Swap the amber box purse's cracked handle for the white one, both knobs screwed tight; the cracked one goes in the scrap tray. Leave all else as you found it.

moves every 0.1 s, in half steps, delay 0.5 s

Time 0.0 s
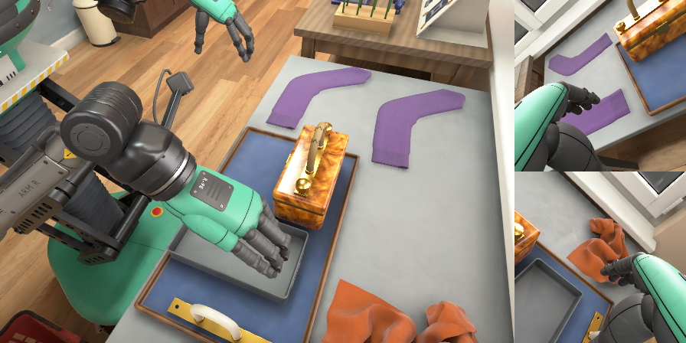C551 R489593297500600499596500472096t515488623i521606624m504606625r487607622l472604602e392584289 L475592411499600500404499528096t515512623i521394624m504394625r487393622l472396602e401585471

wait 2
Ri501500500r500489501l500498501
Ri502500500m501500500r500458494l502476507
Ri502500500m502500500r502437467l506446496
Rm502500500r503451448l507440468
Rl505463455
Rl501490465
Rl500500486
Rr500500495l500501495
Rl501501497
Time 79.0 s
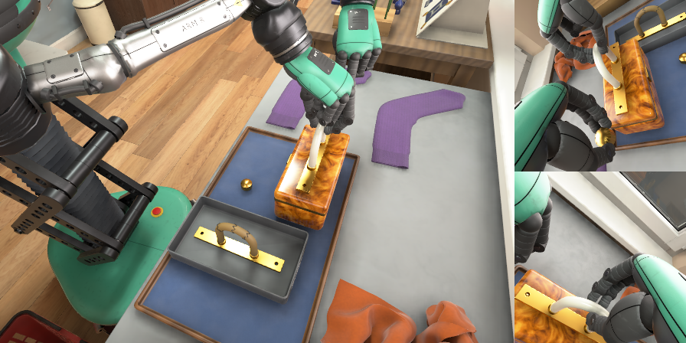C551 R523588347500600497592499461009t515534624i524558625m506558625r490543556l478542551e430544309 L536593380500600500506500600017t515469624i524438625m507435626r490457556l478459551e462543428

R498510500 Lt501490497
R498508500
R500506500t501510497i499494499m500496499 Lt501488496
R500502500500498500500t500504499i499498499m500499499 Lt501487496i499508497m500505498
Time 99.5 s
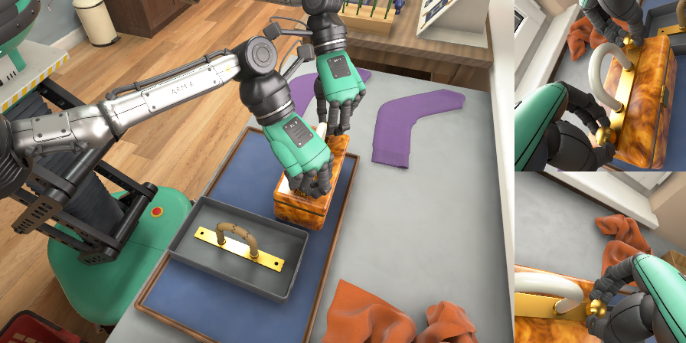C551 R516605329501600501563500422019t513530624i524562625m506565626r490541558l478540553e426552303 L530607364500600500474500597018t515470624i523436625m505437625r491460559l479460553e456559434

R498498498502388500500i500506501r500498503l500500502 L500500500500392500500t500506500m501495500l500500503
R500500500502396498500t501499500i500502500m500500501r500498503 L500500500500388498500t500502500i500500501m501499500r500500502l500500503
R502498498502412498500i500500501r500500502l500500502 L500500498500386498500i500502500r500500502l500500503
R502498498502430498500t500504500i500498501m500497500r500501505l501499504 L500498498500394498500t500497500r499500505l500500503
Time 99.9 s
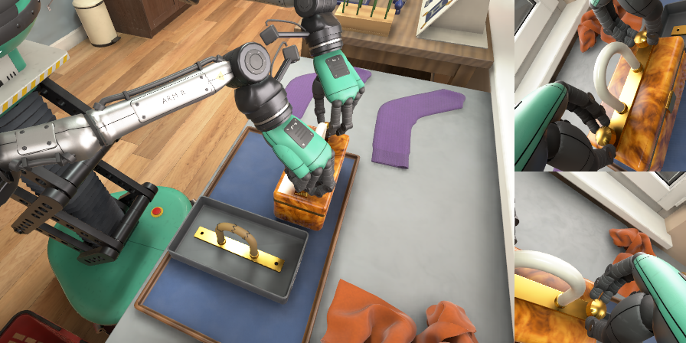C551 R515605329499600500596500473024t514527624i524565624m506567625r490541559l478540554e421552291 L529607364499600500436499577024t515472624i523432625m505433625r491460560l479461554e454562440

R500498498502458500500t500504500i500496500m500494499r500501504 L500498498502428500500t500496501i500505500m500504501
R500500500502482500500i500494500m500494500 L500498500502468500500t500496500
R500500500500498500500t500501500i500498500m500499500l500500501 Lt500496500i500504500m500505500
R500498502500504500500t501507498i499497499m500499499r500500498l500500499 L498500502500504500500t500497499i500501499m500502499
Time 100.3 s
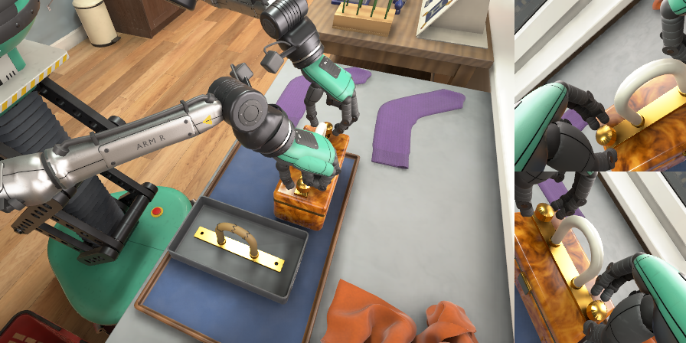C551 R515605329500600499592501538029t515525624i524569625m506569626r490539563l478540556e417551284 L529607364500600499401500512028t515475624i523431625m507431625r491460563l478461558e452566437

R500498500500506500500t501516496i499494498m500495497r500500497l500500497 L500500502502506502500t501489497i500505498m500504498r500500498l501500499
R500498500500510500500t502520494i499492497m499492496l501500497 L500500500502516500500t501482494i499509497m499507496r500500497l501500497
R500498500500528500500r500500497l501501497e498492490 L500498500500548500500t501480493i499510497m499509496
R500498502500550500500t502519494i499491498m499490497r500500497 L500498500500584500500r500500497l501500497e502490561
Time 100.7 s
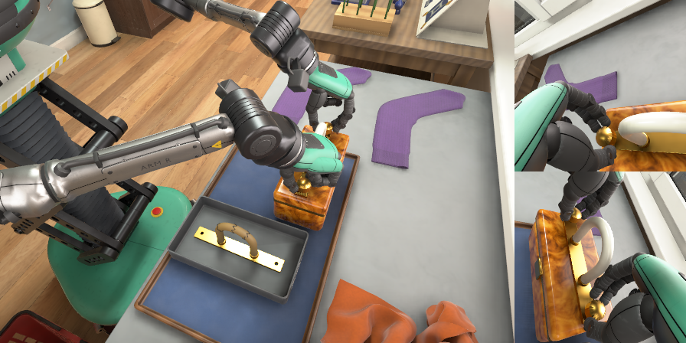C551 R515605329500600500587500550022t515527624i524564626m506564626r490540566l479539559e418552285 L529607364500600499401500489021t515471624i523435626m506435626r490460566l478461559e452566430

R498498502500574500500l500500498 L500498502500606500500t502482494r500500497
R498498502500592500500r500500497l500500498 L498498500500614500500i498510497m500508497l501500498
R500500502500608500500m500490496l500500498 L498498500498612500500r500500497l500500498
R500500502500616500500 L500498500498606500500
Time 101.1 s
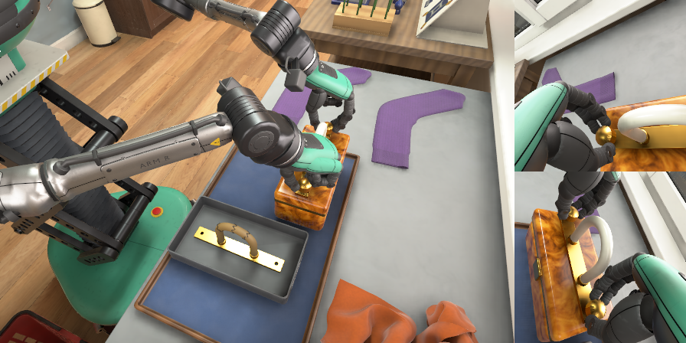C551 R515605329500600500591500542017t515531624i523562624m506564624r490540563l479539556e417551284 L529607364500600500400500504017t515468623i524436625m506436624r490460564l479461557e452567433

R500500502500618500500m500491496r499501498l500501498e542500586 L500498500498592500500r500499497l500499498
R498500502498608500500t502514496i499494498m500493497r500501499l500501499 L500498498498574500500t501486496i499508498m500506498
R498498502498574500500t501505499i500498499m500498499r501500500l500500501 L500498498498546500500t500495499i500502500m500502500r500500501l501500500
R498498502498528502500t500499500i500501500m500501500r500499501l500499501 L498498498500518500500t500501500i500499500m500499500l500501501
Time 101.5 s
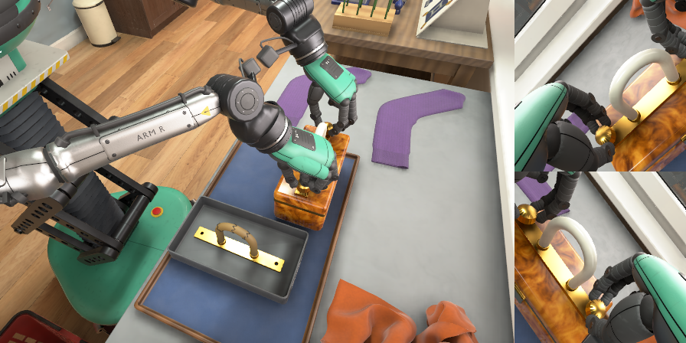C551 R515605329500600500599500484017t514531624i524561625m505563625r491540559l479540553e419551287 L529607364500600501429499570017t515468624i524436625m506436624r490460561l479461554e454563441

R498500500500464502500t501499500i500501500 L498498498500480500500i500498500m500498500
R498500500500414502500t501498500i500502500m500501500e469502422 L498498500500446500500t500501500i500498500m500498500
R496500499500386500500t501498500i500503500m500501500 L500500500500418500500t500501500i500497500m500497500
R496498501500380500500t500494500i500507500m500505500r500500501l501500501 L498498500500402500500t500505500i500496500m500495500r500500501l501500501
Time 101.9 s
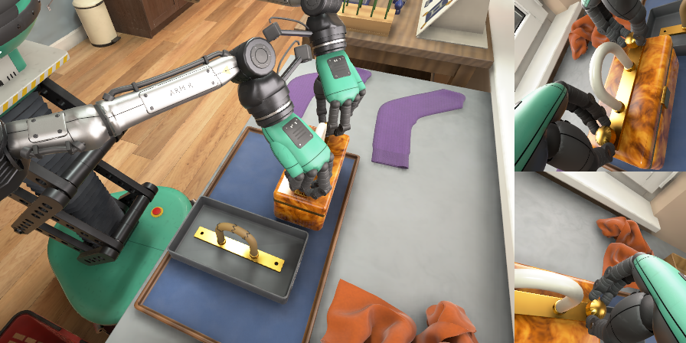C551 R516605329501600500563500422018t513530624i524562625m506564625r491540558l479540553e426551302 L530607364500600500474500597019t515470624i524436625m506436625r490460559l479460553e457559435

R498500498500386500500t500493500i500507500m500505500r500500503l500500502 L498500500500392500500t500505500i500496500r500500503l501500503e480536499
R500500498500394500500t500499500i500503500m501501500r500500503 L500500500500388498500t500502500i500500501m501500500r500499503l500500504
R502500498502410498500l500500503 L502500500500386498500i500501500r500499503
R502500498502426498500r500501505l501500505 L502500500502390500500t500498500i500501500m501501500r500500504l500500503
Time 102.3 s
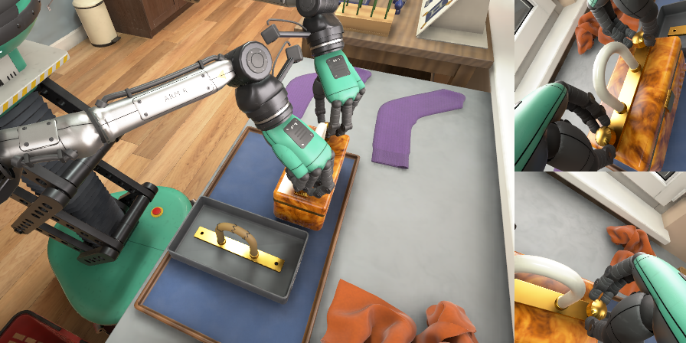C551 R516605329500600500591500459022t515528624i524564625m506566625r490540559l478540553e422551292 L529607364499600500446500584023t515471624i524433625m506434625r490460560l478461554e455561440

R500500498502452500500t500505500i500496500m500495500 L500498500502422500500t500496501i500506500m500504501
R500500500502476500500m500495500 L500498500502460500500t500496500i500504500
Rt500501500i500496500m500495500 Lt500496500i500505500m500504500
R500498502500498500500t500501500i499500500m500499500 Lt500496499i500502499m500501499
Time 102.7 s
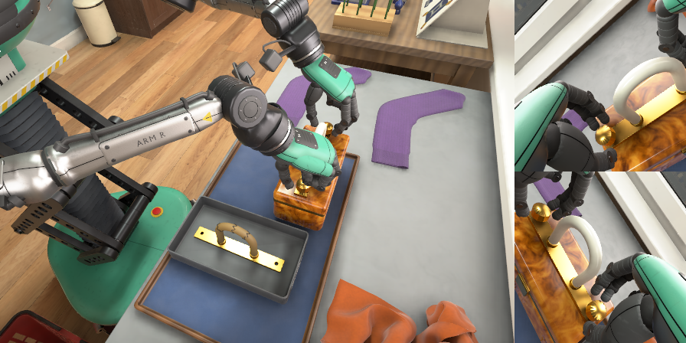C551 R515605329499600499595501530030t515524624i524569625m506569625r490540562l478539555e417551284 L529607364500600499403500525029t515475624i524431626m506431625r490459563l478461557e452567437

Rt501507498i499498499m500498498r500500499l500500499 Lt501491498i499504499m500503499r500500498l500500499
Rt502516496i499495498m500495497r500500497l500500497 Lt501490498i499505499m500503499r500500497l501500497
Rt502522493i499491497m499492496 Lt501491498r500500497
Rt502519494r500500497l501500497 Lt501490497i499507498m500504498r500500497l501499497
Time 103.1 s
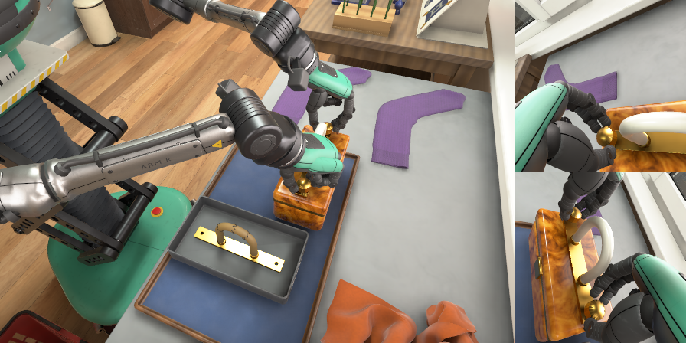C551 R515605329500600500586500550023t515526624i524565625m506564625r490540566l479539560e418551284 L530607364500600499401500489021t515471624i524435626m506435625r490460566l479461559e452567429

Rt501519494m499490496r500500497l501500498 Lt501488496i499508498m499506498r500500497
Rt501516495i500495499m500491497l500500498 Lt501487496r500500497l500500498
Rt501512497i500497500m500493498r500500497l500500498 Lt502486496i499509498m500506498r500500497l500500498
Rl500500498 Lm500506498l500500498
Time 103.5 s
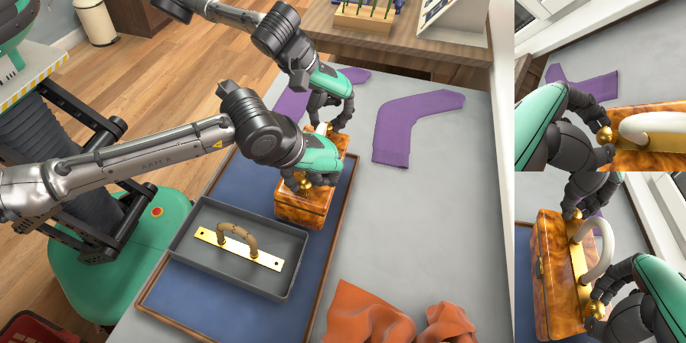C551 R515605329500600500586500551018t515530624i523562624m506563624r490540564l479540557e418551285 L529607364500600500401500489018t515469624i524436626m507436625r490460564l479461557e452567429

Rr500500497l500501498 Lr500499497l500499498
Rl500501498
Lt501488496i499507497m500505498l500499498
R498500500500512500500r499501499l500501499e499492492 L500500500500520500500t501489497i499507498m500504498r499499499
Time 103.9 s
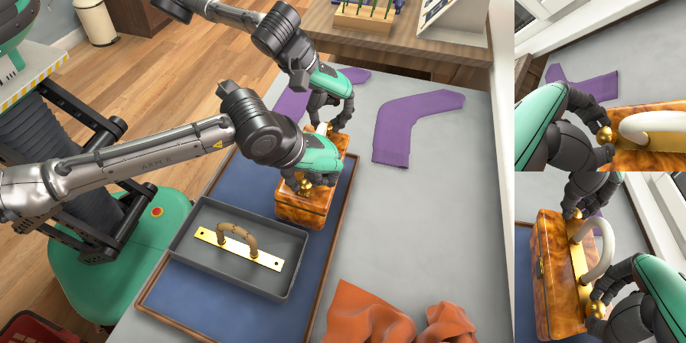C551 R516605329500600500586500551018t515530624i523561624m506563625r491540560l479540554e418551285 L530607364500600500401500489017t515469624i524437626m506437625r490460560l479460554e452567429

R498500500500538500500 L500502500500564500500i499506498l500499499
R498500502500566500500t501514496i499496499m500492497l500501499 L500500502500600500500t501487496i498507498m500505498r500499499
R498500502500586500500t501515496i499495499m500491497r500501499e501510508 L498500502500614500500t502484495i498509497m500506498r500498499
R500500502500600500500t502518495i499493498m500489496 L500500500500614500500t502481494i498511497m500508497
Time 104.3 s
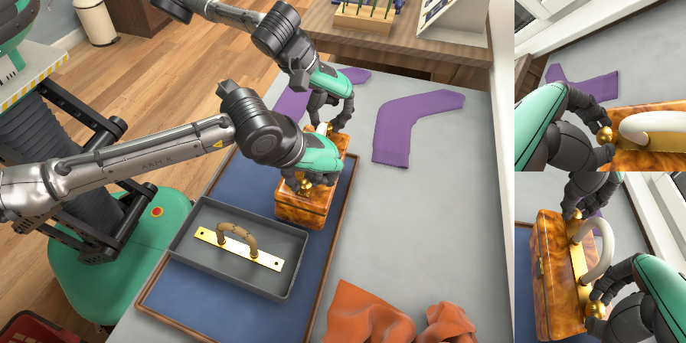C551 R516605329500600500586500550018t515529624i523561624m506563625r491540558l479541552e418551285 L530607364500600500401500489017t515469624i524437625m506437625r490459557l479459552e452567429

R500500502500610500500t502520494i499492498m500488496r500502499 L500500500500612500500t501481494m500509497
R500500500500616500500m500488495 L500500500498604500500
R500500500500618500500t502519494i499493498e543498592 L500500500498588500500i498511496
R498500500498602502500t501511497i499496499m499493498 L498500498498566500500t501488497i499507498m500505498
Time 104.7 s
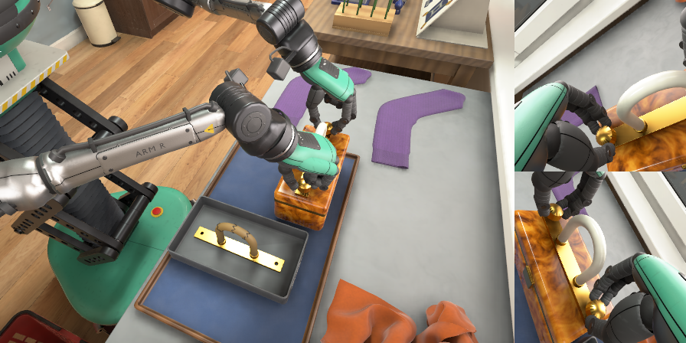C551 R515605329500600500599500515017t515530624i523561625m506563625r490541557l478542551e418550284 L529607364499600501410499544017t515469624i524436625m506437624r490458556l478458551e452566438

R498500502498562502500t500502500i500499500m499499500r500499500 L498500500498538500500t500498500i500501500m500501500
R496500503498508502500t500499500i500501500m500501500 L498500500500506500500t500501500i500499500m500499500
R498500500500446500500t501499500i500502500m500501500 L498500500500468500500i500498500m500498500
R498502498500404500500t501498500i500502500m500501500e465504410 L498500500500436500500t500501500i500498500m500498500
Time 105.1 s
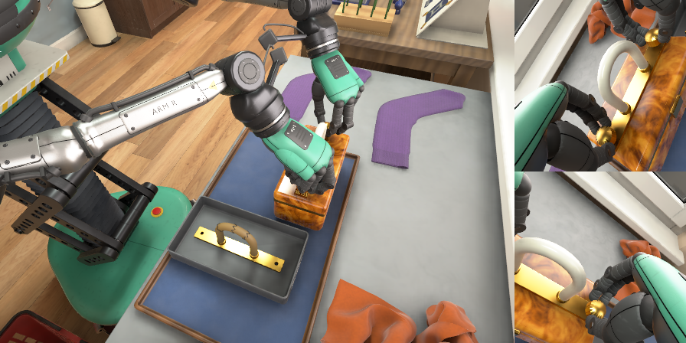C551 R516605329501600501575500434017t514530624i524561625m507563625r490543556l478542551e423553296 L530607364500600501465499594016t515469624i524437625m506437625r490457556l478458551e455561437

R498500498500384500500t500498500i500503500m500502500 L500500500500412500500t501502500i500497500m500497500
R498498500500382500500t500494500i500507500m500507500r500499502l500499502 L500498500500398498500t501507500i500493500m500494500r500502502l500501502
R498498500500388500500i500507500m500506500r500499503l500499503 L500498498500390498500i500495500m500494500r500503504l500501503
R500498498502398498500t500499500i500502500m500501500r500499507l501497504 L500498500500388500500t500501500i500499500m500499500r500502506l501502506
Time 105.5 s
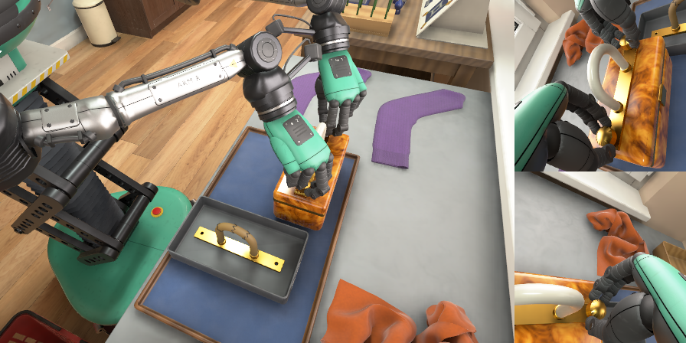C551 R516605329500600500579500439021t515528624i524563625m506565626r490542556l478542551e425552300 L530607364499600500461500592021t515471624i524435626m506435625r490457556l478458551e456560435

R502498498502414498500r500499506l501499505 L500498498500386500500i500502500l500501504
R501498496502434498500t500506500i500497500m500495499r500499506l501499506 L500500498500398500500t500495500i500505500m500503500r500500506l501501505e504504437
R500498500502460500500t500506500i500496500m500494499l500500504 L500498498502434498500t500495500i500506500m500504500
R500498500502482500500t500505500i500496500m500494500r500500502 L502498502502472500500t500495500i500506500m500504500
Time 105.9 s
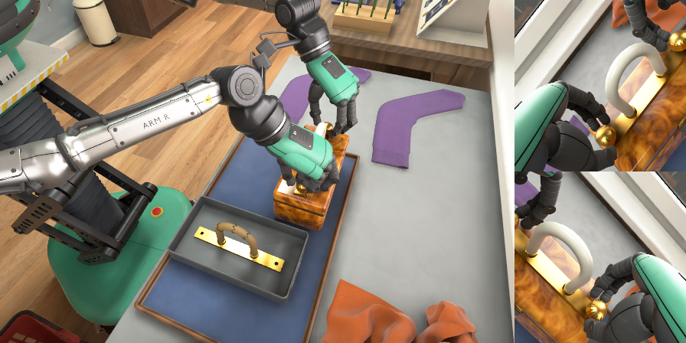C551 R515605329499600499600501503032t515523624i524569625m506571626r490541558l478541553e418552285 L529607365500600500416500554032t515476624i524429626m506429625r490459558l478459553e452565440

R500498500500498500500t500500499i500496500 Lm500505500
R500498500500504500500t500505499i500500499m500500499 L500498502500504500500m499500500
R500500500500506500500t501513497i499497499m500497498r500501498l500500498 L500500500502506500500t500491497i499505498m500502499r500500498l500500499
R500500500500512500500t502520494i499494498m500494497r500500497l501500497 L500500500502518500500t501484495i498508497m500505498r500500497l500500497
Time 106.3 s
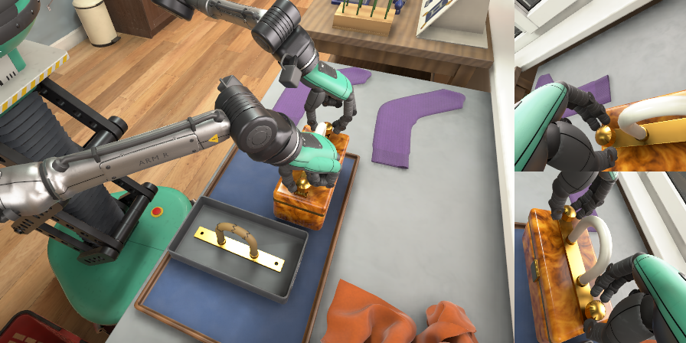C551 R515605329500600500587500550023t515527625i524566625m506565625r490540566l479539559e417551284 L529607364500600500400500490023t516472624i524435626m506433625r490460566l479461559e452567431

R500498502500530500500t502520493i499493498m500492496r500500497e499492492 L500500500500552500500t501482494i498510497m500507497r500500497
R500498502500554500500t502520493i499492497m499490496r500500497l501501497 L500498502500588500500t502482494i499511497m500507497r500500497l501500497
R501498504500576500500t502519494r500500497 L500498502500608500500t502485495i499510497m500506498r500500497
R501498504500594500500i499492498r500500497l500500498 L500498500500614500500t502483495i498511497m500507498r500500497l501499498
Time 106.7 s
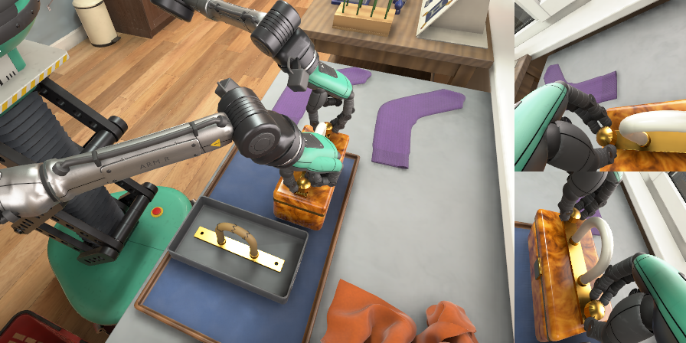C551 R515605329500600500587500549019t515529624i523563624m506564625r490540565l479539559e417552284 L530607364500600500400500491020t516470625i524436626m506435625r490460566l479461559e452567430

R500500502500608500500r500500497l500500498 L500498500498612500500t502481493i498512496m499508497r500500497l500500498
R500500502500616500500e535502567 L498498500498606500500l500500498
R500500500500618500500r500501497l500501498 L498498500498590500500r500499497l500500498
R500498500498608500500t502513496i499494498m500493498r500500499 L500498498498570500500t502486496i498508498m500505498r500499499
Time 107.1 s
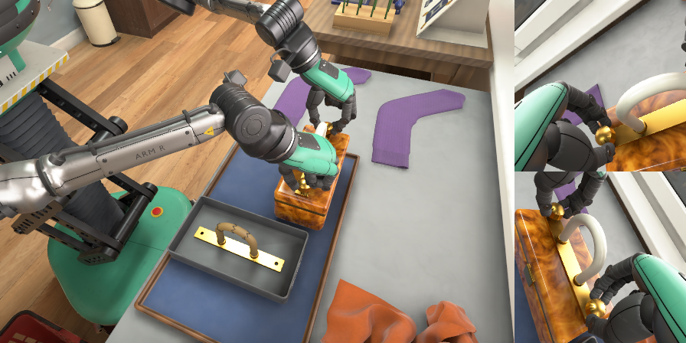C551 R515605329500600500598500518017t514532624i523563624m506564624r490540561l479540555e417551283 L530607364500600501408499540017t515469624i524437625m506437624r490460561l479461555e452566439

R498498500498570500500t501504499i500498499m500498499r500500501l500500501 L500498498498542500500t501496499i499502499m500501499r500500501l500500501
R498498500498522502500t500499500i500501500m500501500 L498498498500514500500t500501500i500499500m500499500
R498500500498458502500i500502500m500501500 L498498498500476500500t500501500i500499500m500498500
R498500500500410500500t500498500i500502500m500502500e468500416 L498498500500444500500t500501500i500498500m500498500
